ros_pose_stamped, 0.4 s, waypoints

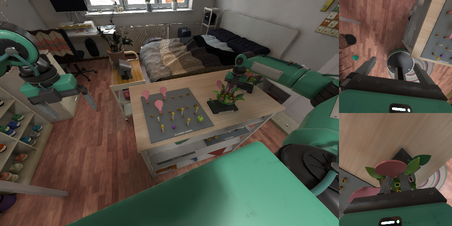R 556 -619 961, 0 0 -100, -73 -69 0, 26. L 502 192 1143, 0 0 -100, 0 -100 0, 110. Base. Camera 136 -20 1443, 60 -24 -76, -36 -93 1
right_pose: {position: {x: 0.5564, y: -0.6186, z: 0.9606}, orientation: {x: -0.918, y: 0.395, z: 0.001, w: 0.001}}
right_gripper: {position: 0.0258}
left_pose: {position: {x: 0.5023, y: 0.1918, z: 1.1428}, orientation: {x: -1.000, y: 0.000, z: 0.001, w: 0.000}}
left_gripper: {position: 0.1100}
base: {forward: 0.0000, left: 0.0000, turn_left: 0.000}

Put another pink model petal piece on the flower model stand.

right_pose: {position: {x: 0.5617, y: -0.6078, z: 1.0100}, orientation: {x: -0.922, y: 0.388, z: 0.001, w: 0.001}}
left_pose: {position: {x: 0.5022, y: 0.1919, z: 1.1427}, orientation: {x: -1.000, y: 0.000, z: 0.001, w: -0.001}}
base: {forward: -0.0001, left: 0.0000, turn_left: 0.000}
